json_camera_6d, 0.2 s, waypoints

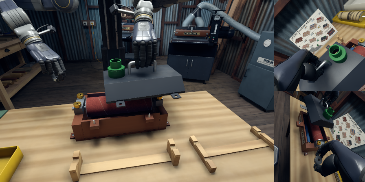R -322 -54 577, 0 88 48, 88 23 -42, 22, tips 15 28 124, 24 64 125, 6 65 125, -10 42 56, -22 42 51. L 8 -93 502, 0 88 48, 0 -48 88, 0, tips 16 -41 123, 20 -53 125, 4 -48 124, -12 -47 122, -28 -49 109. Base. Camera 397, 0 -88 -48
{"right": {"position": [-0.322, -0.054, 0.577], "rotation": [0.481, -0.417, 0.771, 0.877, 0.229, -0.423], "gripper": 0.022, "thumb": [0.015, 0.028, 0.124], "index": [0.024, 0.064, 0.125], "middle": [0.006, 0.065, 0.125], "ring": [-0.010, 0.042, 0.056], "little": [-0.022, 0.042, 0.051]}, "left": {"position": [0.008, -0.093, 0.502], "rotation": [-1.000, 0.004, -0.002, -0.004, -0.484, 0.875], "gripper": 0.000, "thumb": [0.016, -0.041, 0.123], "index": [0.020, -0.053, 0.125], "middle": [0.004, -0.048, 0.124], "ring": [-0.012, -0.047, 0.122], "little": [-0.028, -0.049, 0.109]}, "base": [0.000, 0.000, 0.000]}

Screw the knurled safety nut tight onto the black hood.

{"right": {"position": [-0.318, -0.057, 0.581], "rotation": [0.484, -0.418, 0.769, 0.875, 0.231, -0.425], "gripper": 0.008, "thumb": [0.017, 0.046, 0.118], "index": [0.022, 0.056, 0.123], "middle": [0.006, 0.057, 0.122], "ring": [-0.010, 0.042, 0.056], "little": [-0.022, 0.042, 0.051]}, "left": {"position": [-0.044, -0.091, 0.497], "rotation": [-0.998, 0.031, -0.048, -0.057, -0.485, 0.872], "gripper": 0.000, "thumb": [0.016, -0.054, 0.118], "index": [0.020, -0.044, 0.121], "middle": [0.004, -0.047, 0.123], "ring": [-0.012, -0.046, 0.121], "little": [-0.029, -0.049, 0.109]}, "base": [0.001, 0.000, 0.000]}
